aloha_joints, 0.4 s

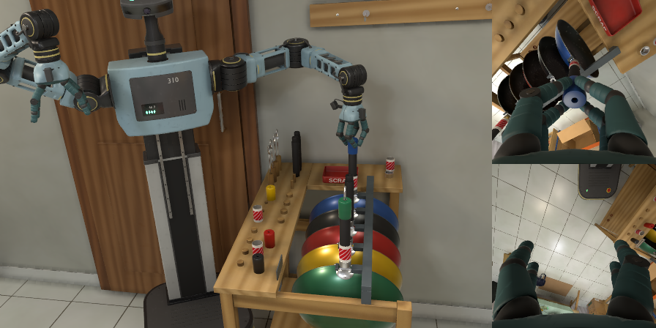R joints 154 59 -118 106 127 -109 -45, 369 -273 493, 0 0 -100, 0 100 0, 112, tips 19 -66 131, 19 66 131, -19 66 131, -19 -66 131. L joints 80 118 -87 106 -87 83 103, 261 579 227, 1 0 -100, -41 91 0, 2, tips 20 8 129, 19 -10 129, -19 -10 129, -19 11 130. Torso joints 731. Base. Camera 1674 -39 847, -90 16 -40, 21 97 -8
[1.400, 2.060, -1.511, 1.858, -1.519, 1.452, 1.792, 0.02, 0.020, 0.008, 0.129, 0.019, -0.010, 0.129, -0.019, -0.010, 0.129, -0.019, 0.011, 0.130, 2.683, 1.027, -2.061, 1.851, 2.225, -1.899, -0.777, 1.00, 0.019, -0.066, 0.131, 0.019, 0.066, 0.131, -0.019, 0.066, 0.131, -0.019, -0.066, 0.131, 0.731, 0.000, 0.000, 0.000]

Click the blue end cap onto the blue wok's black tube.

[1.397, 2.064, -1.502, 1.859, -1.514, 1.463, 1.788, 0.00, 0.019, 0.001, 0.125, 0.019, 0.005, 0.122, -0.019, 0.005, 0.122, -0.019, -0.005, 0.122, 2.686, 1.029, -2.060, 1.854, 2.226, -1.900, -0.775, 1.00, 0.019, -0.066, 0.131, 0.019, 0.066, 0.131, -0.019, 0.066, 0.131, -0.019, -0.066, 0.131, 0.731, 0.000, 0.000, 0.000]
